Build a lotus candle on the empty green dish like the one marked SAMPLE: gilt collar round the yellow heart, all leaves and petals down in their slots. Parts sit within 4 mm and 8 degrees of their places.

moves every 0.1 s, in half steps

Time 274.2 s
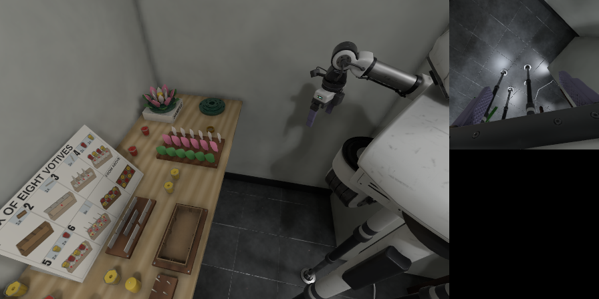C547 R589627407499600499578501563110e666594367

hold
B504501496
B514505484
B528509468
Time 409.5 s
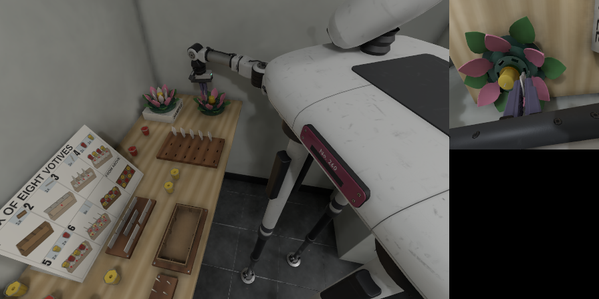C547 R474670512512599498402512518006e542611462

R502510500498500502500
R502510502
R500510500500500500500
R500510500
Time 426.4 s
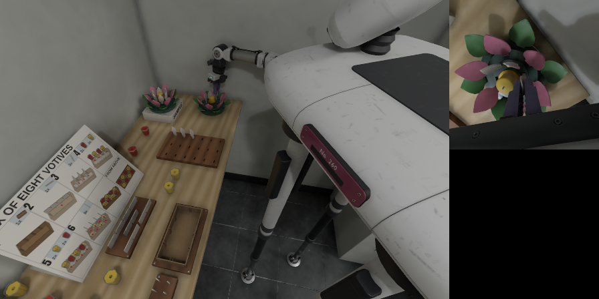C547 R489672517486599496564513575006e570608466

R500512500
R500510500
R500510500
R500510502
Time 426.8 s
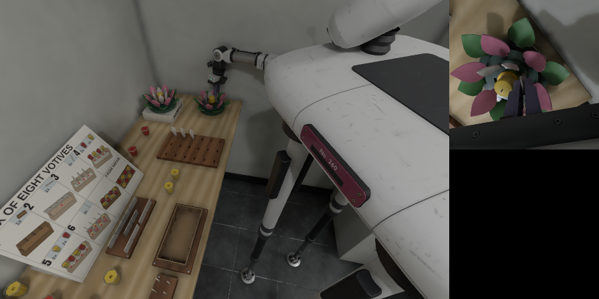C547 R489674517486599496564513575006e570610467

R500510502
R500510500
R502510500
hold
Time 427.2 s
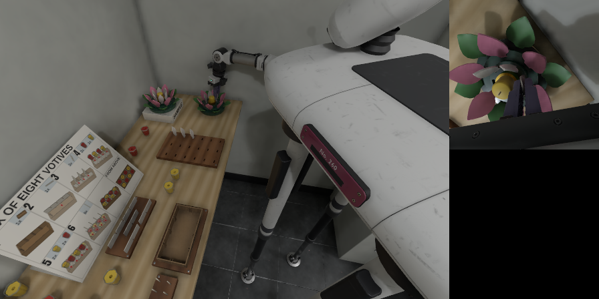C547 R489676517486599496564513575006e570611467

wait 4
R502500502
hold
hold
R502500502500502500511
hold
hold
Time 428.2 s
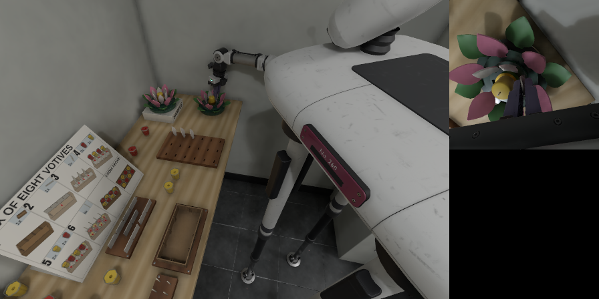C547 R489676517485599495565514575006e571611467

hold
hold
hold
R500492500
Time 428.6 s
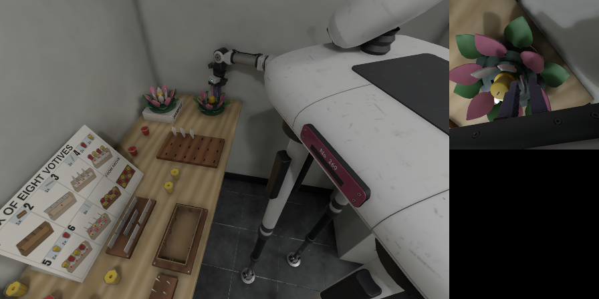C547 R489676517485599496565513575017e571611467

R502480500
R504458499500496500500e502474498
R508438498500492498500e499464496
R500422482500478498500e501460494
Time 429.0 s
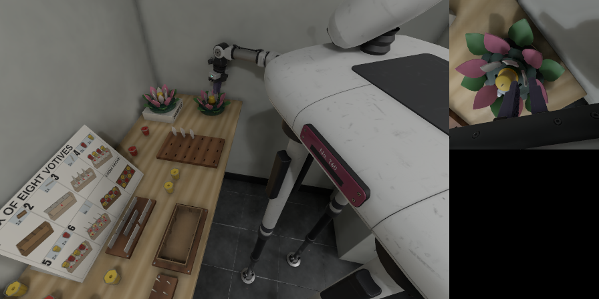C547 R490668517486599495563513577017e571607466

R487418450498458498500e501462494
R472430418498438498500e497468495
R460454396498422498500e487478497
R449480382495410497500e473490498
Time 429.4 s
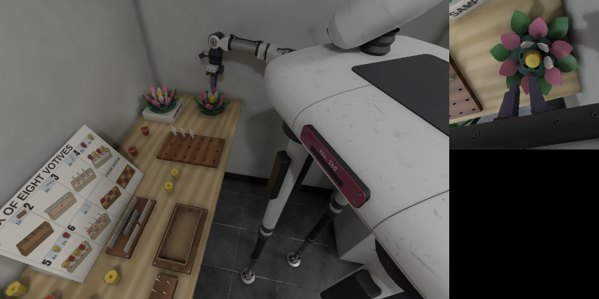C547 R485654502489599489527513595017e570600465

R446496379495402495500e459500498
R446508379497396495500e451508498
R448516380497394495500e444514497
R449522384497396495500e438512495
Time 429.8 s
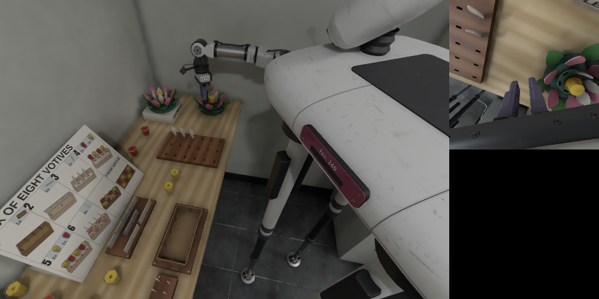C547 R474655477503599484456515588017e560601465

R449530386499400496500e431512492
R451538392499408496500e434516489
R454542397501420496500e434520487
R461544412502436498500e438518487
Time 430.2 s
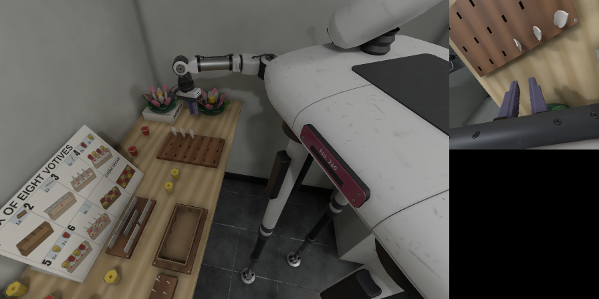C547 R464662454514598490411517542017e546604463

R469546431500454498500
R482544455500472500500
R493538477500484500500
R500524492
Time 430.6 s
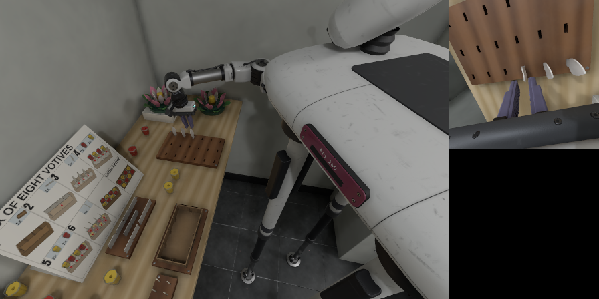C547 R460671444517598495403518519017e539608461

R502510500
R500502502
hold
hold
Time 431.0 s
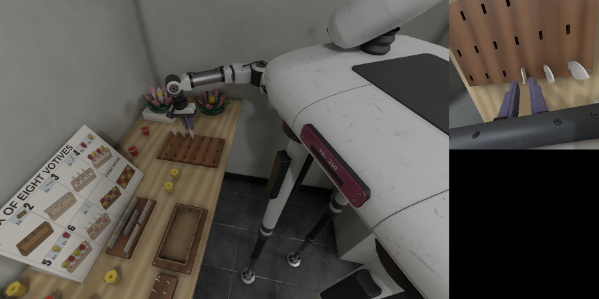C547 R460672443517598494403518518017e539609461

hold
R502510500
R504522497
R505528497
R506528499
